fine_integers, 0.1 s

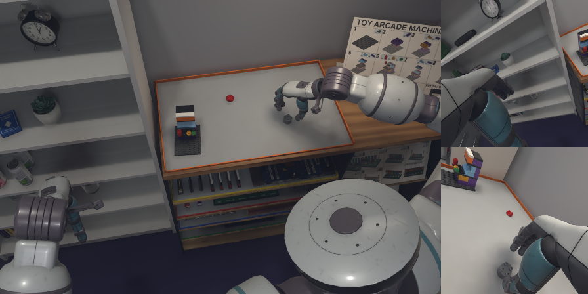R 697 -305 67, 4 1 -100, 94 34 4, 55, tips 22 21 153, 33 96 155, 9 98 154. L 561 473 274, 0 0 -100, -100 0 0, 119, tips 21 14 152, 30 -130 154, 6 -130 154. Camera 28 340 1183, 49 -26 -83, -47 -88 0
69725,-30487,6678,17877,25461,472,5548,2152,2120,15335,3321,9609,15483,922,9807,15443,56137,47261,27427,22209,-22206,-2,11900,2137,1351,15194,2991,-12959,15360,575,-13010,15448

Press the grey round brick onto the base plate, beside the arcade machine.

69733,-30474,5975,17881,25464,605,3980,2152,2869,15335,3321,8856,15480,922,8755,15441,56129,47253,27436,22203,-22215,-2,11900,2136,1351,15194,2991,-12958,15360,574,-13010,15448
